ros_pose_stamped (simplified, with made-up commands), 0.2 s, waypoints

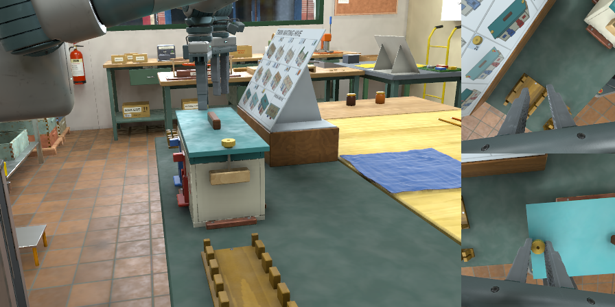R 458 25 184, 0 0 -100, -38 -92 0, 24. L 574 217 187, 0 0 -100, -81 -59 0, 33. Base. Camera 131 -1086 393, 32 90 -29, 94 -35 -3
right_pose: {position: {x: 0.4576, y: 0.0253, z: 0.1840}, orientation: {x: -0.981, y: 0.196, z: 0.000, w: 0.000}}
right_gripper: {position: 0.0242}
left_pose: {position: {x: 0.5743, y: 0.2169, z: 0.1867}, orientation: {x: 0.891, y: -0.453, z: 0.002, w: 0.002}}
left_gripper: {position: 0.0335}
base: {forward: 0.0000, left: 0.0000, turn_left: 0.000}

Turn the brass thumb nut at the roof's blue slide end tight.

right_pose: {position: {x: 0.4571, y: 0.0253, z: 0.1822}, orientation: {x: -0.883, y: 0.470, z: 0.000, w: -0.001}}
right_gripper: {position: 0.0003}
left_pose: {position: {x: 0.5745, y: 0.2170, z: 0.1866}, orientation: {x: 0.891, y: -0.453, z: 0.002, w: 0.002}}
base: {forward: 0.0001, left: 0.0000, turn_left: 0.000}
